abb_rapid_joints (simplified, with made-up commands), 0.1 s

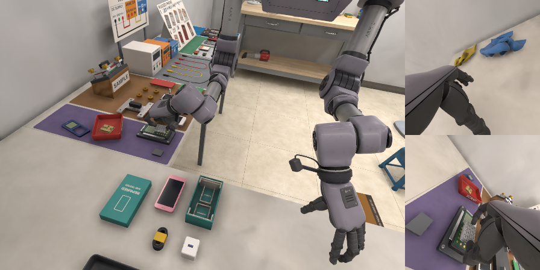R joints 2 -2 86 -43 -104 85, 345 -374 45, -27 -5 -96, -7 -100 7, 22, tips 15 21 108, 23 72 110, 5 45 63, -12 43 56, -28 40 51. L joints 25 -8 78 152 72 -144, 619 152 97, 1 0 -100, -83 -55 -1, 96, tips 15 12 123, 26 -105 124, 5 -106 125, -16 -106 122, -40 -102 103. Torso joints 597. Base. Camera 942 -80 585, -74 -17 -65, -29 96 8
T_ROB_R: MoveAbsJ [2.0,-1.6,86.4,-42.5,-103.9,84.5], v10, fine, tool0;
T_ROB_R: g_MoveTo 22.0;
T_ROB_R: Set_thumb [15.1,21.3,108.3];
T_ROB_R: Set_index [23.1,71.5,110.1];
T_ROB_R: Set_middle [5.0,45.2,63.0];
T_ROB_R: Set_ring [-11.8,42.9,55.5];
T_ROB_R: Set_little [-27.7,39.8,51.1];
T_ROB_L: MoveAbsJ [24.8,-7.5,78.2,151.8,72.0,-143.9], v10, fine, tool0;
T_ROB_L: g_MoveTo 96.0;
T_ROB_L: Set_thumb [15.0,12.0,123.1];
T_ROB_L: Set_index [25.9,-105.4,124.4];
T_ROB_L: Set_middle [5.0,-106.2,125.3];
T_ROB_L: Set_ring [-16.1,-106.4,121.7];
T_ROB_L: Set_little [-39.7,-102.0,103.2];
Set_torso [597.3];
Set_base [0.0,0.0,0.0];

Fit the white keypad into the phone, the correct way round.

T_ROB_R: MoveAbsJ [2.4,-1.7,85.2,-41.7,-105.3,87.4], v50, fine, tool0;
T_ROB_R: g_MoveTo 7.1;
T_ROB_R: Set_thumb [16.0,27.4,106.6];
T_ROB_R: Set_index [22.1,65.4,107.9];
T_ROB_R: Set_middle [5.0,44.8,63.3];
T_ROB_R: Set_ring [-11.6,42.6,55.7];
T_ROB_R: Set_little [-27.3,39.4,51.4];
